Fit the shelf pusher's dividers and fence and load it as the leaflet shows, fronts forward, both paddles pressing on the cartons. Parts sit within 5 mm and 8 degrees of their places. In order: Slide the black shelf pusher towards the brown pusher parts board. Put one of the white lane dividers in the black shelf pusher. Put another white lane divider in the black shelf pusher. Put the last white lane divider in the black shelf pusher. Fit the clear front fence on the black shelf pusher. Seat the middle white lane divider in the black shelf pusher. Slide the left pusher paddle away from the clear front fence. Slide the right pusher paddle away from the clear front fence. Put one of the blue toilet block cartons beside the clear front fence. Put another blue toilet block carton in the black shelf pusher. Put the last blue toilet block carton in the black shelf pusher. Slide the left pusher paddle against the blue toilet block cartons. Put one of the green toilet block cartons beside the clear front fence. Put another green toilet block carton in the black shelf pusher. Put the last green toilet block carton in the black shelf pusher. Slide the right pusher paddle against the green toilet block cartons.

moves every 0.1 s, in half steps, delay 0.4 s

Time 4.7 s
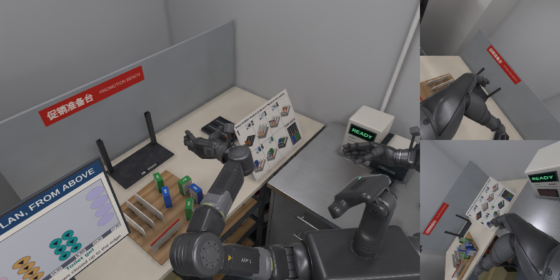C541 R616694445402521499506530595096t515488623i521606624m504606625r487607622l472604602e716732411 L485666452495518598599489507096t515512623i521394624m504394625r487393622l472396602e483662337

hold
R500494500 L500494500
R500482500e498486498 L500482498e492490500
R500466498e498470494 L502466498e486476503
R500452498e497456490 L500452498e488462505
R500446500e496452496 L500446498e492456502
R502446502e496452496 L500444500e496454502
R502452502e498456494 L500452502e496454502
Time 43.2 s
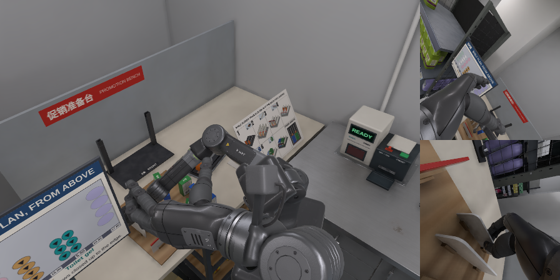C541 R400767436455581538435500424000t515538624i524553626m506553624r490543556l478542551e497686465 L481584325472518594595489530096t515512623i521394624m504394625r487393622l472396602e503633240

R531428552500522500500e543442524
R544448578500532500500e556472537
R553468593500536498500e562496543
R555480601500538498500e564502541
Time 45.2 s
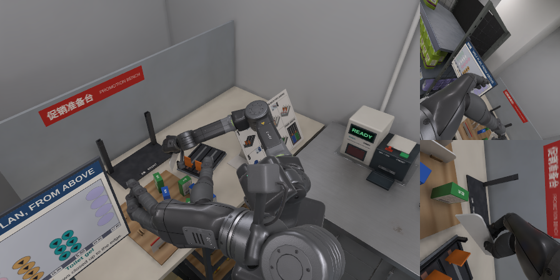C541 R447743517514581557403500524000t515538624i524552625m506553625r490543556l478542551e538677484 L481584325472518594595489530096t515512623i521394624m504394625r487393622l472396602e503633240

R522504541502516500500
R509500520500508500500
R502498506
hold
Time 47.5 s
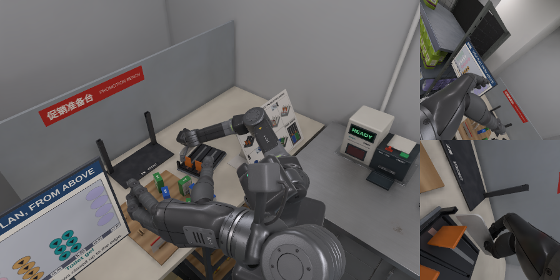C541 R459758539527581552415494553000t515538624i524552625m506553625r490543556l478542551e535686484 L481584326472518594595489530096t515512623i521394624m504394625r487393622l472396602e503633240

R502508504500500500500
R502508504502500498500
R500510500504500498500
R498510498506500496500
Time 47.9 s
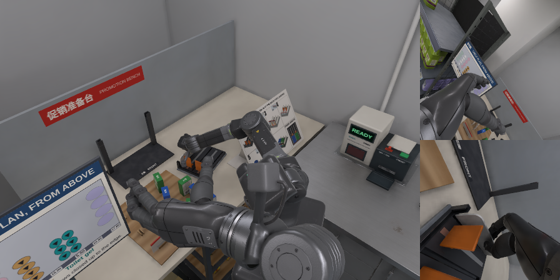C541 R459765539527581552415494553000t515538624i524552625m506553625r490543556l478542551e533688484 L481584325472518594595489530096t515512623i521394624m504394625r487393622l472396602e503633240

R498510498
R498506498
R498502498502500500500
hold
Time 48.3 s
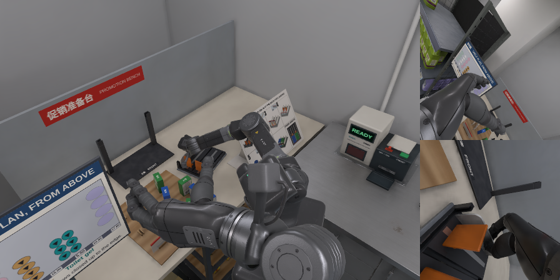C541 R459767540528580553415494553000t515537624i524552626m507552624r490543556l478542551e532690484 L481584325472518594595489530096t515512623i521394624m504394625r487393622l472396602e503633240

hold
Rt502507498i499496498m499496498
Rt501502499i500499499m500499499
Rt500499500i500501500m500501500
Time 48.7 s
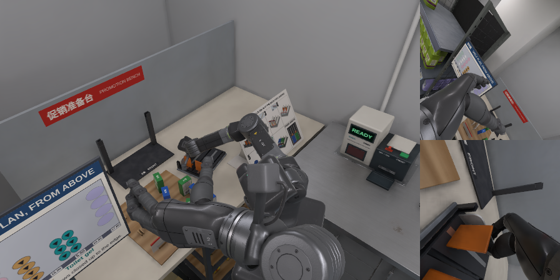C541 R459768540529579555415494553000t515537624i523552626m507552624r490543556l478542551e532690484 L481584325472518594595489530096t515512623i521394624m504394625r487393622l472396602e503633240

Rt500499500i500501500m500501500
Rt500498500i500502500m500502500
Rt500498500i500503500m500503500
Rt500494500i500507500m500508500r500499501l500499501
Ri500509500r500499502l500500503
Rt501498501r500498506l500499504
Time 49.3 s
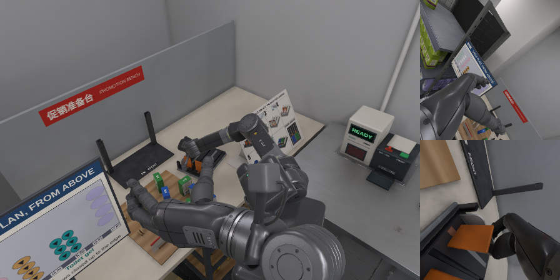C541 R459768539529579555415494553003t514535624i524553625m506554624r490543556l478542551e532690484 L481584325472518594595489530096t515512623i521394624m504394625r487393622l472396602e503633240

Rm500502501r500499504l501498506
Ri500501500m500501501
Rr500498503l501499502
R500496500r500498503l500500502
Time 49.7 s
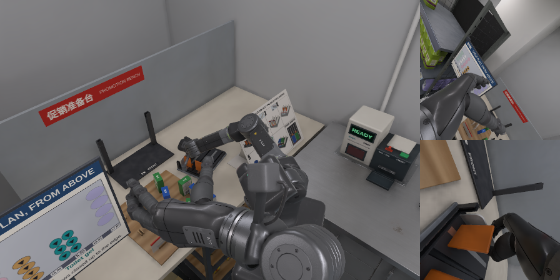C541 R459768540529579555415494553016t515530624i524562625m506561624r490541559l478542553e532690484 L481584325472518594595489530096t515512623i521394624m504394625r487393622l472396602e503633240

R500480500r500499503
R498458498
R493436488500496500500r500501501l501500501
R487428473498488500500t500498500i500502500m500502500r500501501
R471440443498476498500r500501501
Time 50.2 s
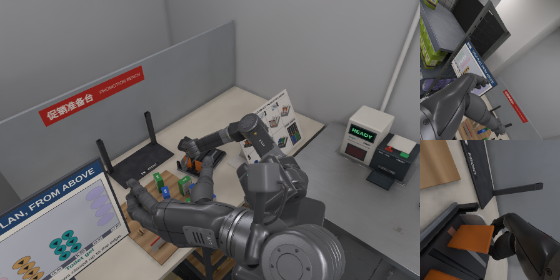C541 R459767540529579555415494553016t515531625i524563625m506562625r490539564l478540558e532690484 L481584325472518594595489530096t515512623i521394624m504394625r487393622l472396602e503633240

R460460416498466498500m500502500l500499500
R453476400498460498500r500500501e512484501
R451482398496458498500e506484500
R449486399496456498500e496482498
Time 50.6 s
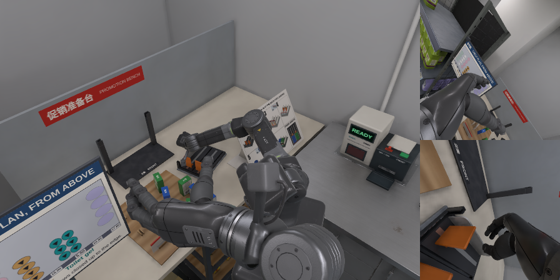C541 R457755536525579556412494548018t515530625i524564625m506563625r490540565l479540559e537684485 L481584326472518594595489530096t515512623i521394624m504394625r487393622l472396602e503633240

R449490399496456498500
R449490399496456498500
R451494398496456498500
R451494400496458498500e474488493
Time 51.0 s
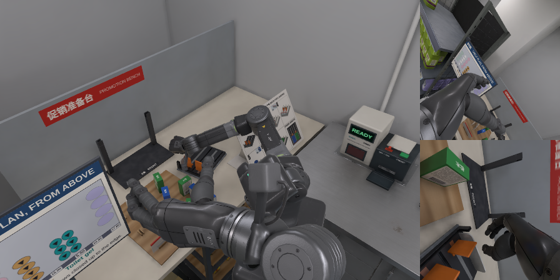C541 R447750516510580559402496522020t515529625i524565625m506565625r490540566l478539559e539681485 L481584325472518594595489530096t515512623i521394624m504394625r487393622l472396602e503633240

R449498399498458498500e468488492
R449500401498456498500e457490488
R451506400496456498500e455490486
R449506401496456498500e451484483
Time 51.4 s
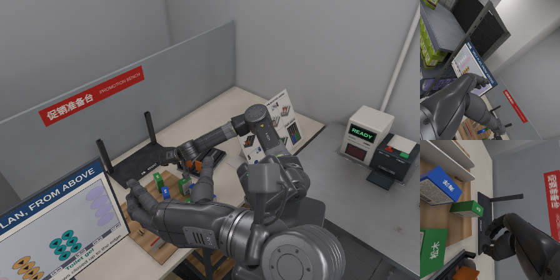C541 R437749495492581558400497490020t515529625i524565625m506565625r490540566l478539559e535679484 L481584325472518594595489530096t515512623i521394624m504394625r487393622l472396602e503633240

R449508401498458498500
R451510402498458496500
R451512402498456496500
R453512412498460498500e440494469
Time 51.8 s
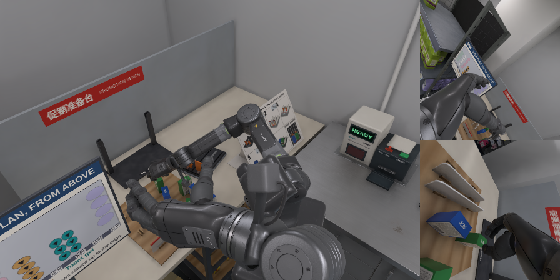C541 R426749475477582552408498461020t515529625i524565625m506565625r490540566l478539559e525677481 L481584325472518594595489530096t515512623i521394624m504394625r487393622l472396602e503633240

R458514420500464498500e449510473
R473522447500476498500
R484528471498486500500
R496522492
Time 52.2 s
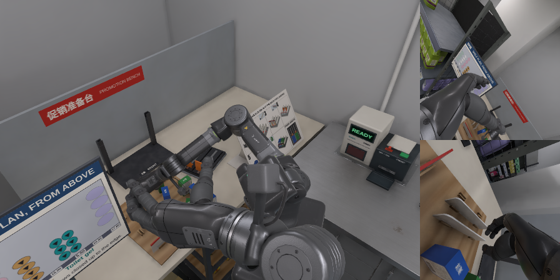C541 R415752454464583542424500435020t515529625i524565625m506565625r490540566l478539559e513674475 L481584325472518594595489530096t515512623i521394624m504394625r487393622l472396602e503633240

hold
hold
hold
hold
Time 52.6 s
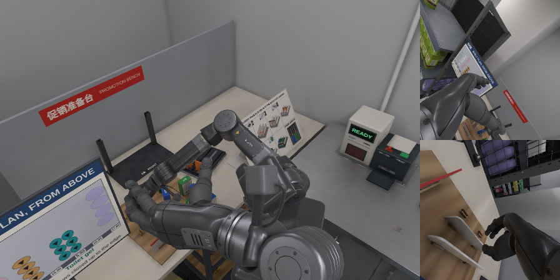C541 R410756444459584536434500424020t515529625i524565625m506565625r490540566l478539559e507677472 L481584325472518594595489530096t515512623i521394624m504394625r487393622l472396602e503633240

hold
hold
R502500502
hold
hold
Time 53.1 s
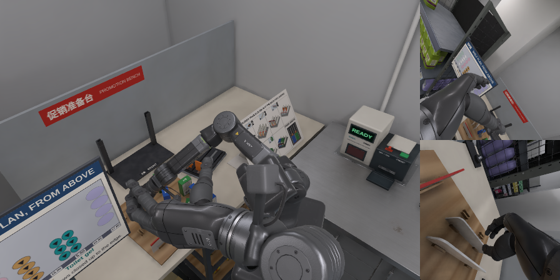C541 R410757444459584536434500424020t515529625i524565625m506565625r490540566l478539559e507678472 L481584325472518594595489530096t515512623i521394624m504394625r487393622l472396602e503633240

R500500502
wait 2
R496514504
R492530506
R488542507
R486542507
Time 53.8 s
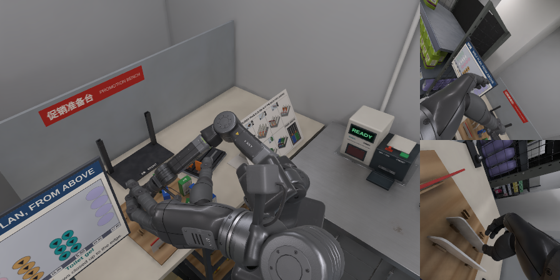C541 R410757444459584536434500424020t515529625i524565625m506565625r490540566l478539559e507678472 L481584325472518594595489530096t515512623i521394624m504394625r487393622l472396602e503633240

R490536507
R494526506
R496514504
R498506500502498500500
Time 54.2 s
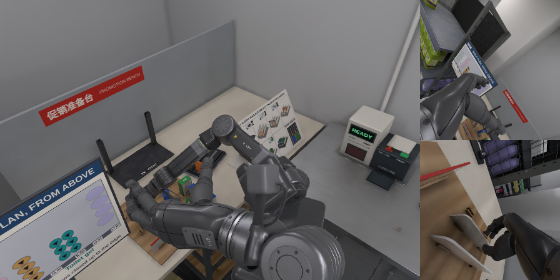C541 R408764445459584536434500425020t515529625i524565625m506565625r490540566l478539559e505683471 L481584325472518594595489530096t515512623i521394624m504394625r487393622l472396602e503633240

hold
Rt500504500i500498500m500497500
R500498502t500506500i500495500m500495500
Rt500506500m500495500
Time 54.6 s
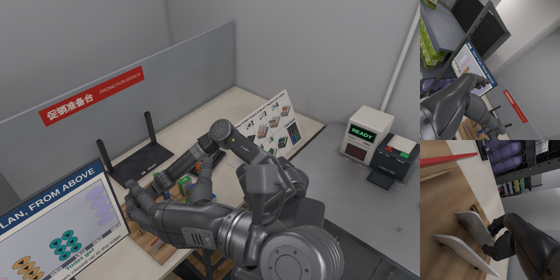C541 R408768446459584536435500424020t515529625i524565625m506565625r490540566l478539559e503685470 L481584325472518594595489530096t515512623i521394624m504394625r487393622l472396602e503633240

Rt500506500i500495500m500494500
Rt500505500i500495500m500494500
Rt500505500i500495500m500494500
Rt500506500i500495500m500494500
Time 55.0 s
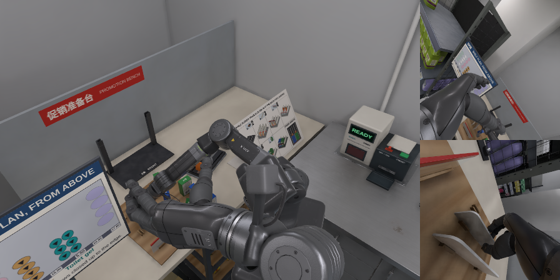C541 R407768446459584536435501424011t515534625i524561625m506560626r490540566l478539559e503685470 L481584325472518594595489530096t515512623i521394624m504394625r487393622l472396602e503633240

Rt500502499i500495500m500499499
Rt500504499i500498500m500498499
Rt500509497i499498499m499496498r500500499
Rt501514496i499496498m499494498r500500497l501501497
